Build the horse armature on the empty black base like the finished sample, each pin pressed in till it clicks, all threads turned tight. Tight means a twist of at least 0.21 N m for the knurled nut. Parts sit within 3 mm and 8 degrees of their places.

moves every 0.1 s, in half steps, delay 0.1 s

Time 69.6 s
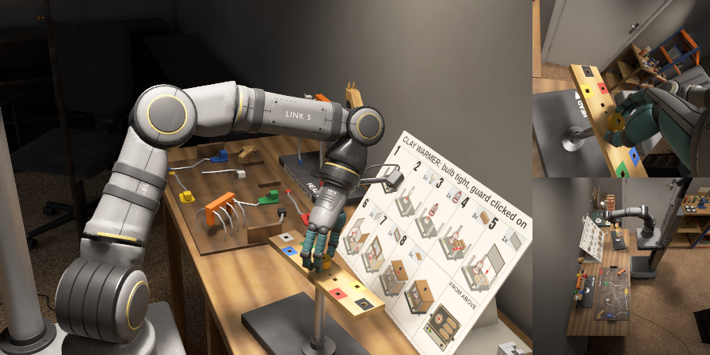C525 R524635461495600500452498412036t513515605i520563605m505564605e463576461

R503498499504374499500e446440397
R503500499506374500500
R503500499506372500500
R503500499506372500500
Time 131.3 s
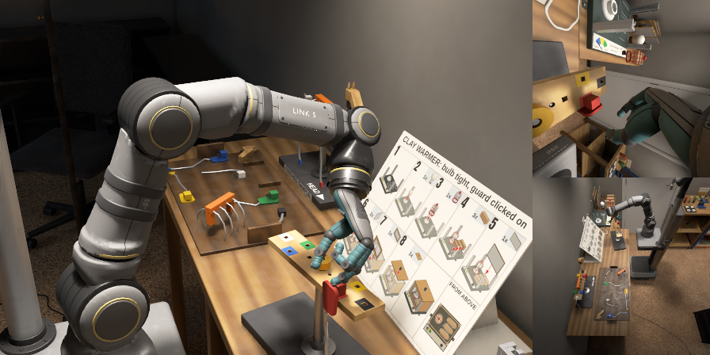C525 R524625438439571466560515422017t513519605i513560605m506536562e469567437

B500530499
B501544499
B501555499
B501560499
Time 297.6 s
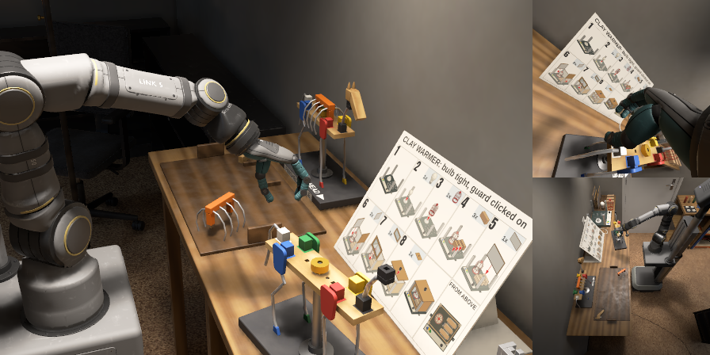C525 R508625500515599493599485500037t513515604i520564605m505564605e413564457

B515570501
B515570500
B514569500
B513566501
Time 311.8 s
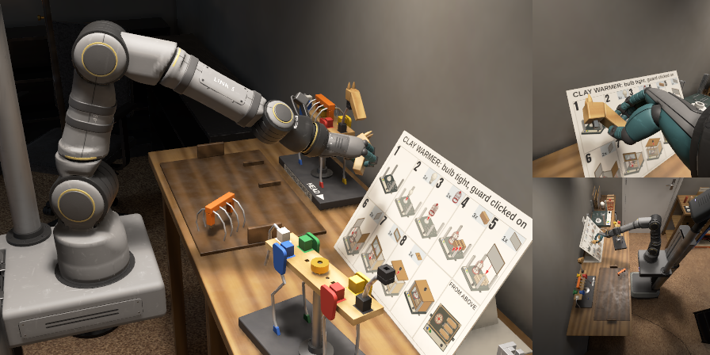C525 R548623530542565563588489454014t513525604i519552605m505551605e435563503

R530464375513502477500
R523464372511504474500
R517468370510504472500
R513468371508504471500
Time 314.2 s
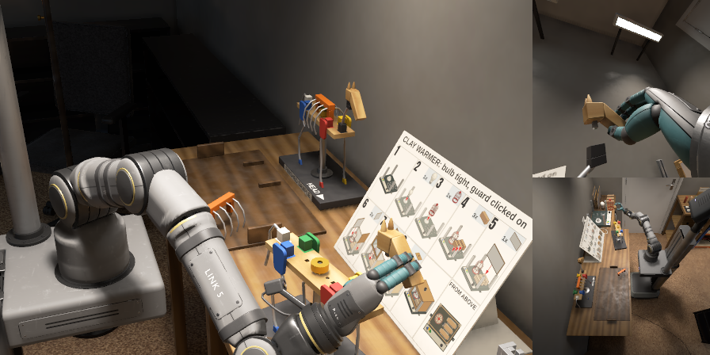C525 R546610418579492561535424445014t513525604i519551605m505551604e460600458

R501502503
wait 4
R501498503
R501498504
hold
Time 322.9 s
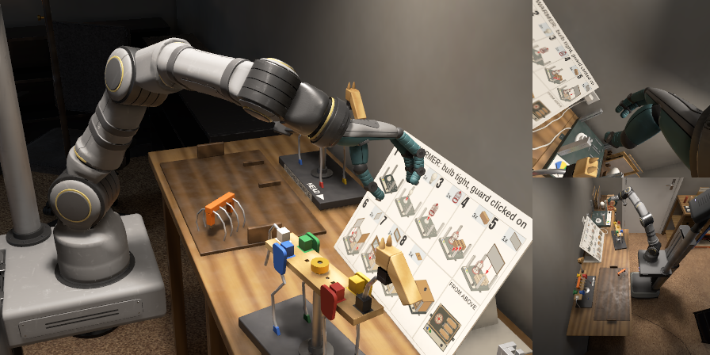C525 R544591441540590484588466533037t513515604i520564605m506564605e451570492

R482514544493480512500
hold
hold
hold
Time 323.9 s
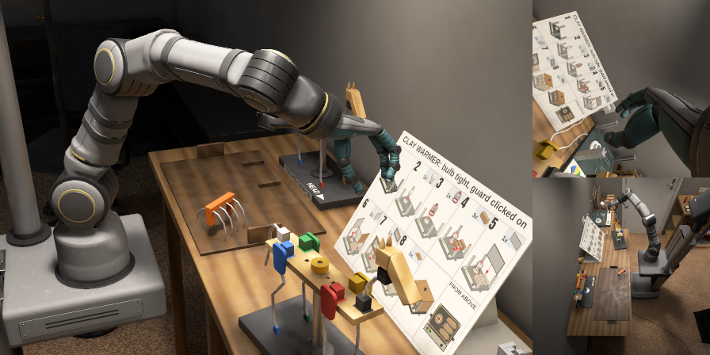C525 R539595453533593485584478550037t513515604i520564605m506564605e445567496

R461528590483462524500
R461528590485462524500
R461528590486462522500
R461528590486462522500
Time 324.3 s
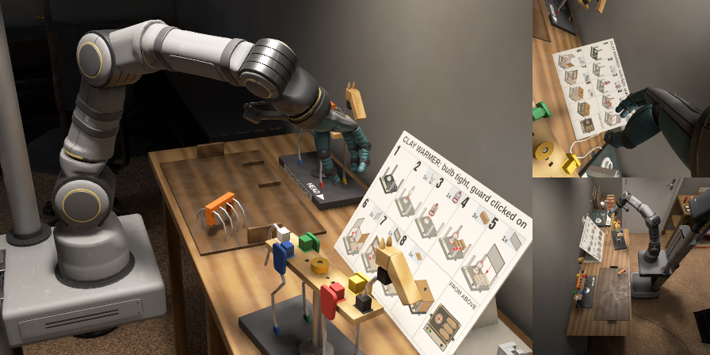C525 R531600469525595482572495569037t513515604i520564605m506564605e438564500

R461530590486460521500
R459532589488460521500
R457536589491458518500
R454538586495458515500
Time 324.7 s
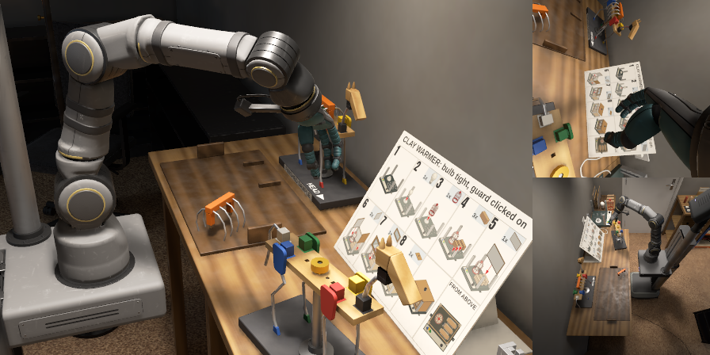C525 R524606485518596478553509584037t513515604i520564605m506564605e432563501

R452542585498456512500
R450544584500456511500
R451544582502456511500
R451544582504454512500
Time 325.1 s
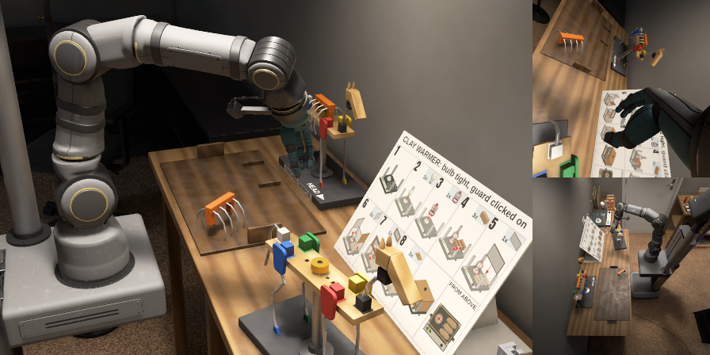C525 R515613500516597480529515595037t513515604i520564605m506564605e427562500

R451546582504454512500
R449546582505454510500
R449546583503454510500
R449546582503454510500
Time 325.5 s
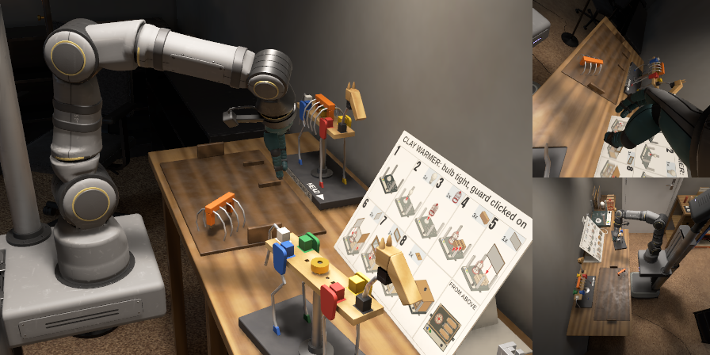C525 R506621514514598486501514599037t513515604i520564605m506564605e426562500

R451546582503454510500
R451546582505456510500
R451546582505454510500
R451546582503454510500
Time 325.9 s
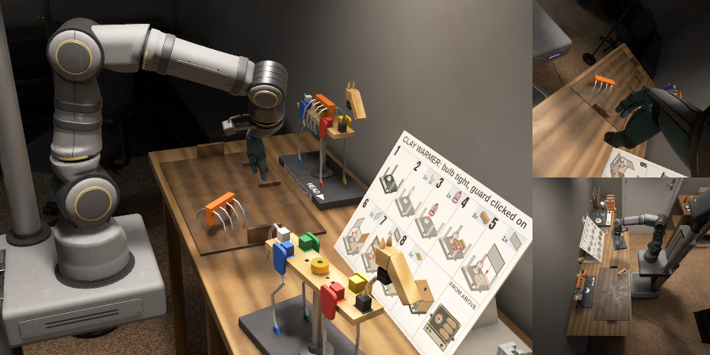C525 R496630531511599492469511595037t513515604i520564605m506564605e427562503

R451546582503454510500
R450544584503456510500
R449544583505456510500
R451546582503456510500
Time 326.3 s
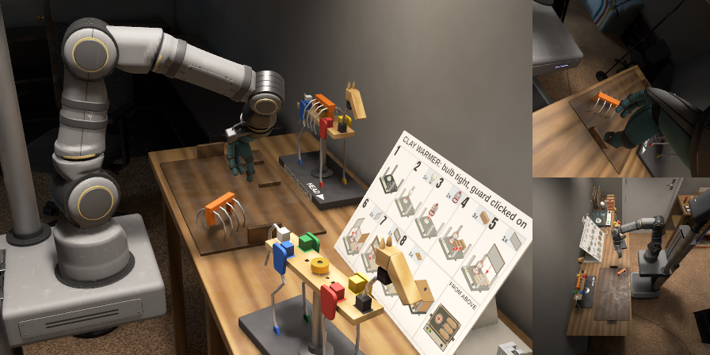C525 R488637544508600495447508584037t513515604i520564605m506564605e430563506

R452548579503456510500
R456548574503458510500
R463550561504464508500
R470552549502472505500
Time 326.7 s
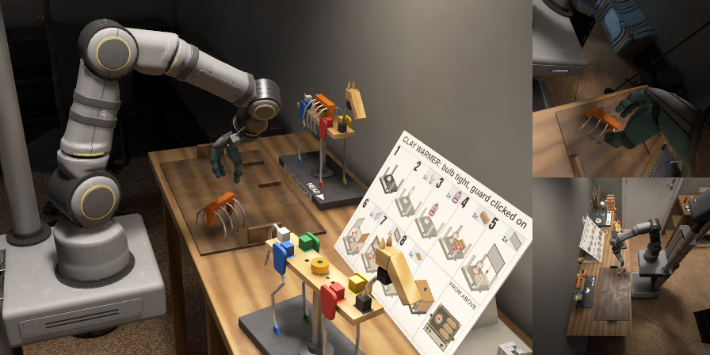C525 R479646558503600498426504567037t513515604i520564605m506564605e435565513

R480552531503482503500
R489546519501490503500
R495534507
R499522502
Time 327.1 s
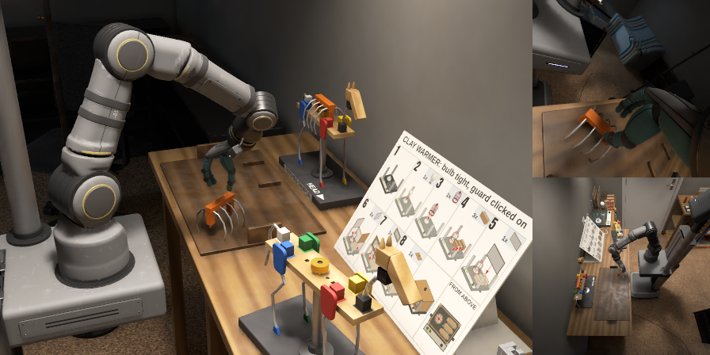C525 R475655565500600500417500556037t513515604i520564605m506564605e440567519

R501512498
hold
hold
hold
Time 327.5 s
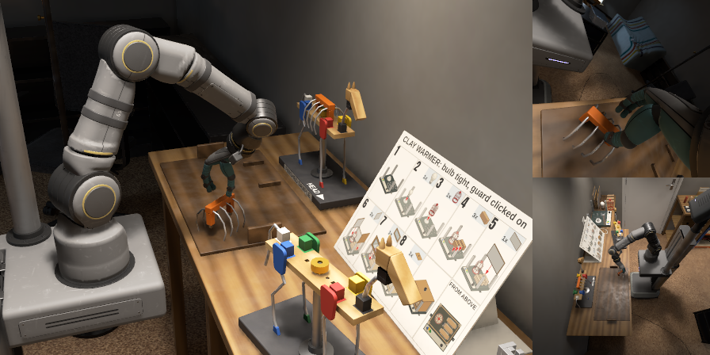C525 R474658565500600500417500556037t513515604i520564605m506564605e441568521

hold
hold
hold
hold
R501498496
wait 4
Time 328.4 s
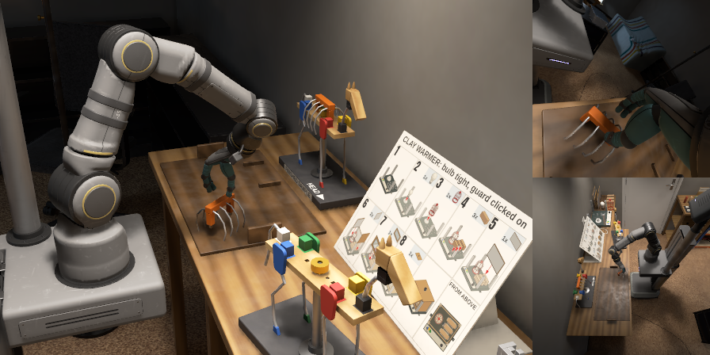C525 R474658565500600500417500556037t513515604i520564605m506564605e441568520

R502504501t500503500i500499500
R502510501t500509499i500496499m500497499
R500518500t500503500i500499500m500499500
R500522500502500501500t500509499i500496500m500496500
R500526500t500496501i500501501m500500501
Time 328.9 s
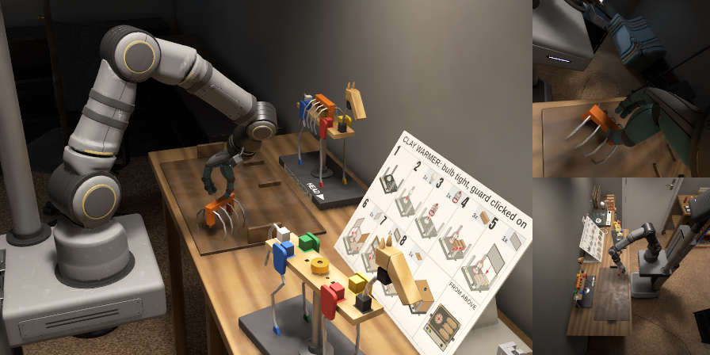C525 R474660565500600500417500556030t513520604i520562605m506562605e442569521

R500524500
R500520500
R500514500
Rt500499500
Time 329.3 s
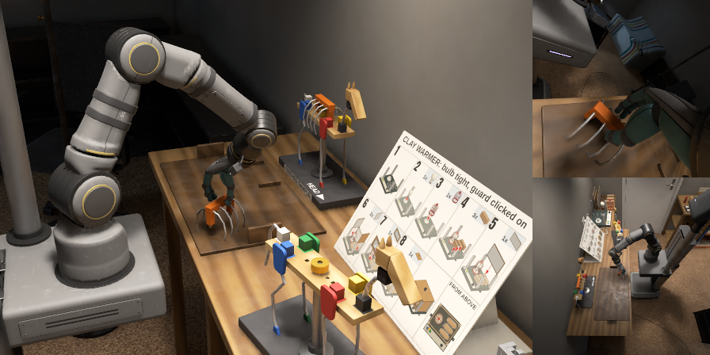C525 R474664565500600501417500556033t513517605i520562606m506562605e444570522

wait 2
Rt500504500i500496500m500497500
Rt500506500i500493500m500495500
Rm500495500
Rt500505500i500493500m500495500
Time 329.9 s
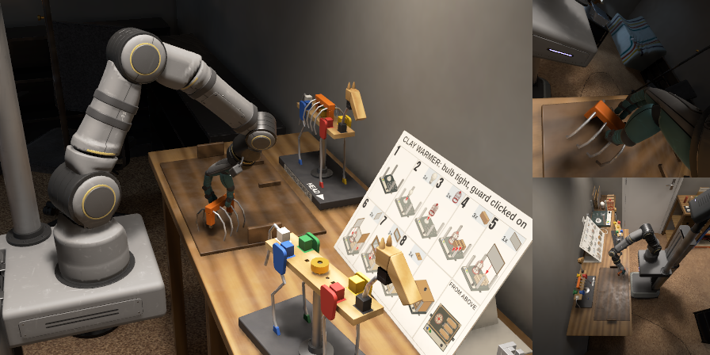C525 R474664566500600501417500556028t513519605i520559606m506560605e444570523

Rt500505500i500493500m500495500
Rt500502500i500493500m500495500
Rt500500499i500492499m500494499
Ri500491499m500493499
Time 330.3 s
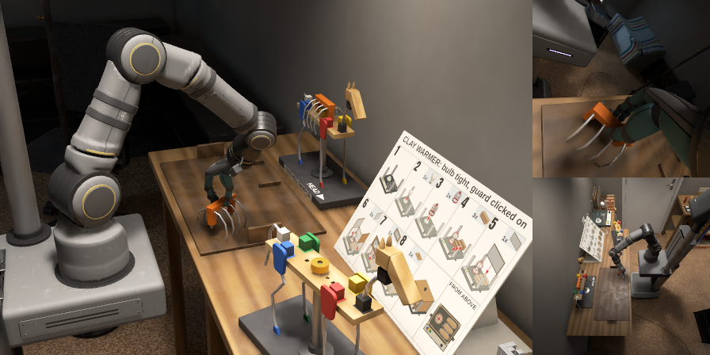C525 R474664566500600501417500556020t513522605i520553606m506555606e444570523

Ri500492499
Ri500493499m499494500
Rt500503500m499494500
Rt500503500m499494500
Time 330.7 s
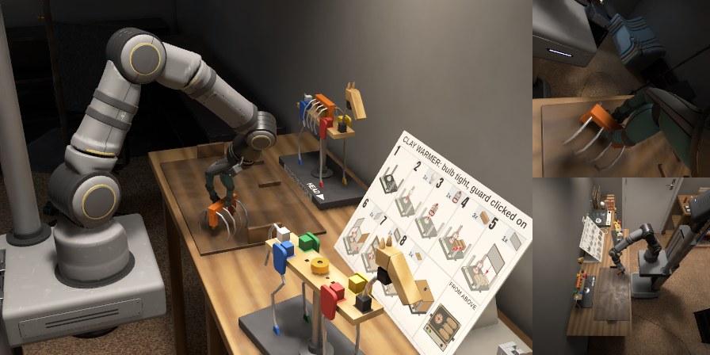C525 R474664566500600501417499556018t513518605i520546606m506550606e444570523

Ri500498499m499492499
Rt501509499i499497499m499497498
Rt501514497i499495498m499497497
R503502499t502518496i498493498m499496497
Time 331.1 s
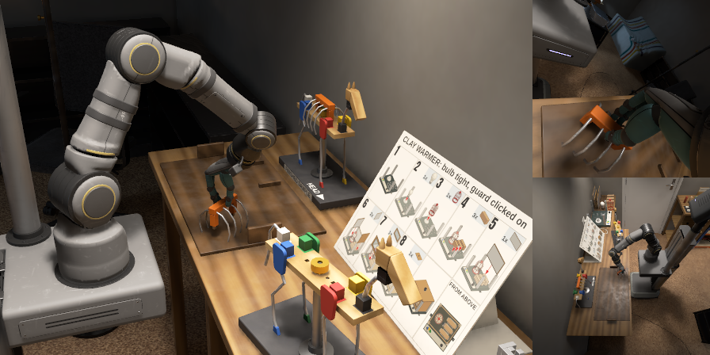C525 R474664565500600501417499556016t512517605i520544606m505546606e444570523

Rt502518496i498492497m500496498
hold
Rt502516496i497491496
Ri497492497m500497499
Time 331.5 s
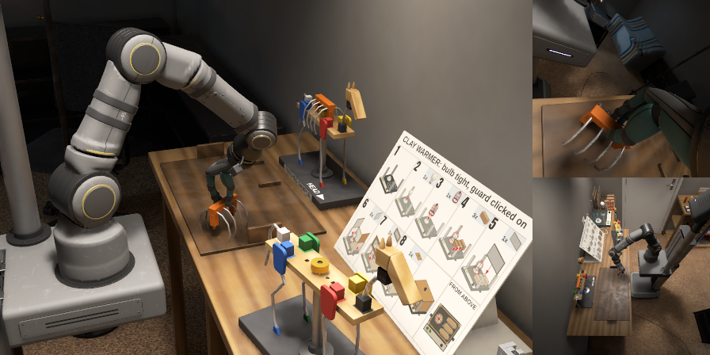C525 R474664566500600501417499556014t512519605i521545606m505545605e444570523

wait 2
R501498498
R501492498
R501476498i499490496
R504460499501500498500t501511498i499492497m500498499
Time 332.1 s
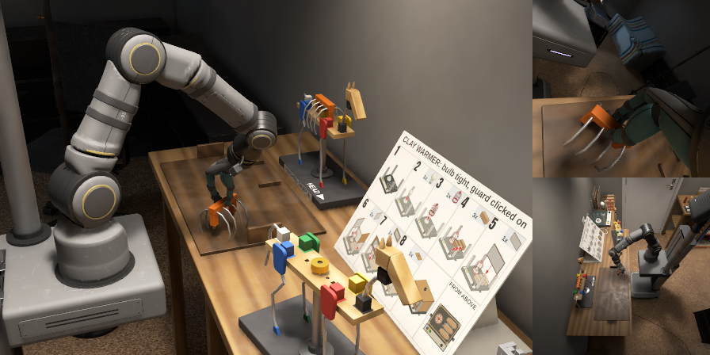C525 R474664565500600501417500556013t512520605i519545606m506546605e444570522

R511446498504504495500
R522438497507508492500t502511498
R536436496511514487500
R549440494515520482500
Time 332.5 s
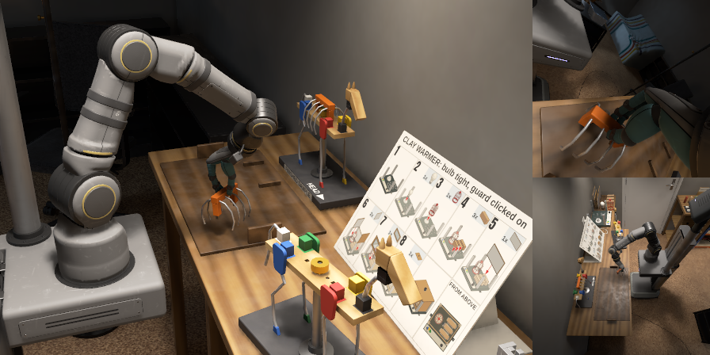C525 R476656565502600502418501558014t511519605i521544606m506547606e440567519

R562450495519524477500
R569456493521528476500
R573462492522528474500
R573462492523528472500
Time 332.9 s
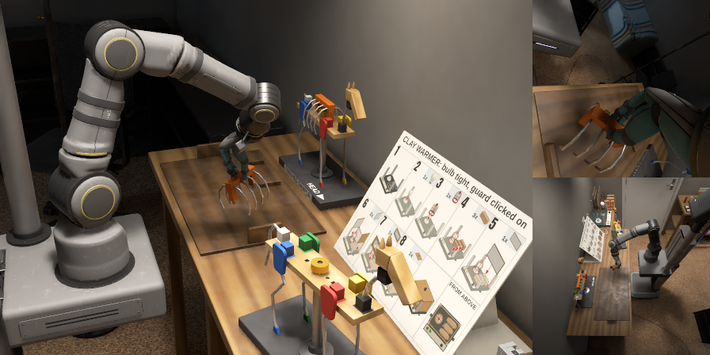C525 R486646565515598511427503568014t511519605i521544606m506547606e436565514

R573464492523528472500
R572464494523530472500
R573464492523530472500
R573464492523530472500t504512498i498492497
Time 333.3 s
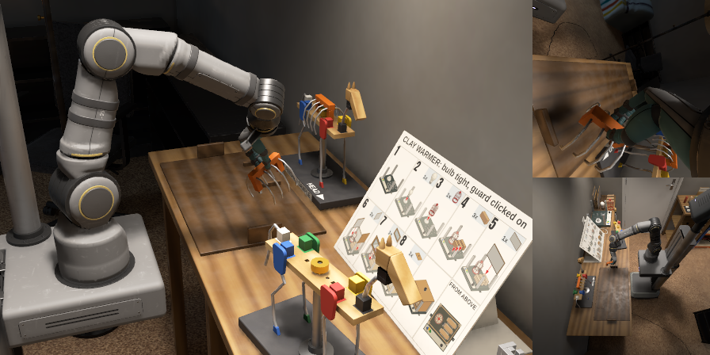C525 R499640564534592520441504580014t511519605i521544606m506547606e434564510

R573464492524528470500
R574466495523530472500
R572466494523530472500
R572466494523530472500t503513497i497491496m499497499
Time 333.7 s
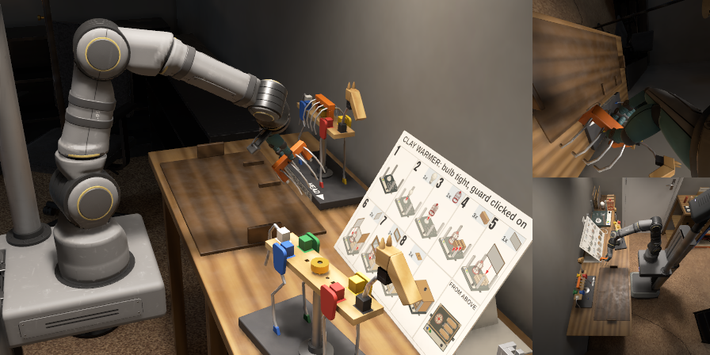C525 R513633563553581525457501590014t513519605i521544606m506547606e433563508

R567466486520532473500t503514497i497490496
R562468480516534478500t503515496m499496498
R554470468511536483500
R549472458507540486500t503511498i497491497m500498499
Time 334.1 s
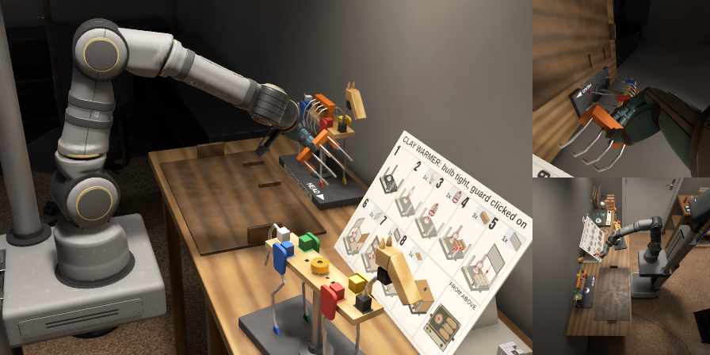C525 R525627562569569522474494596014t513520605i521544606m505547606e433563508

R542474447504542489500i496491496
R538474441501546492500
R535474438500546494500t502512497
R535476438499546496500
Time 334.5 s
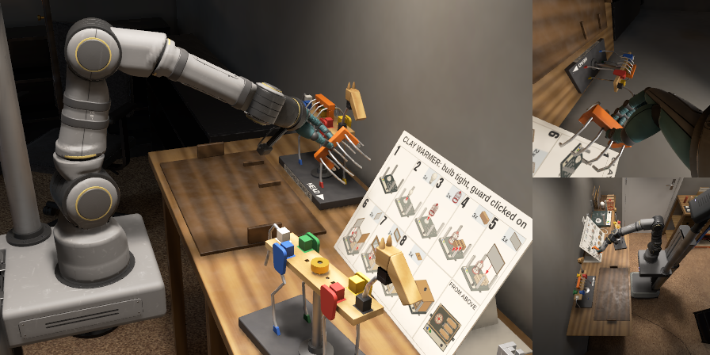C525 R533622553577563506498492600014t513519605i520545606m506547606e430563506

R536476436499546496500
R538476437498546495500
R538474437498548493500
R536476441498544493500
